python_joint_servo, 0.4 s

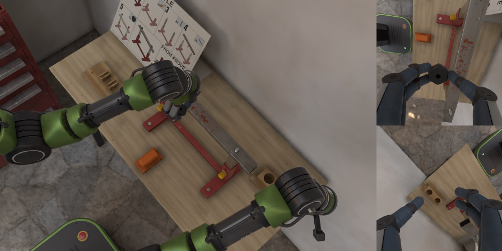R joints 14 27 85 -14 -75 -159, 664 -390 332, 0 0 -100, -82 58 0, 53, tips 0 -36 145, 12 35 147, -12 35 146. L joints -24 24 90 -17 -79 -156, 623 17 335, -2 1 -100, 100 4 -2, 26, tips 0 22 145, 12 -22 146, -12 -21 146. Torso joints 837. Base. Camera 299 -334 1270, 30 29 -91, 76 -65 4
right.servo_j([0.240, 0.480, 1.476, -0.246, -1.300, -2.781])
right.gripper.move(0.053)
right.move_thumb(0.000, -0.036, 0.145)
right.move_index(0.012, 0.035, 0.147)
right.move_middle(-0.012, 0.035, 0.146)
left.servo_j([-0.417, 0.427, 1.570, -0.299, -1.381, -2.723])
left.gripper.move(0.026)
left.move_thumb(0.000, 0.022, 0.145)
left.move_index(0.012, -0.022, 0.146)
left.move_middle(-0.012, -0.021, 0.146)
torso.move(0.837)
base.move(0.000, 0.000, 0.000)

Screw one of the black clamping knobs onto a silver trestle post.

right.servo_j([0.239, 0.479, 1.476, -0.248, -1.299, -2.780])
right.move_middle(-0.012, 0.034, 0.146)
left.servo_j([-0.528, 0.666, 1.175, -0.164, -1.182, -2.892])
left.gripper.move(0.011)
left.move_thumb(0.000, 0.008, 0.141)
left.move_index(0.012, -0.009, 0.142)
left.move_middle(-0.012, -0.009, 0.143)
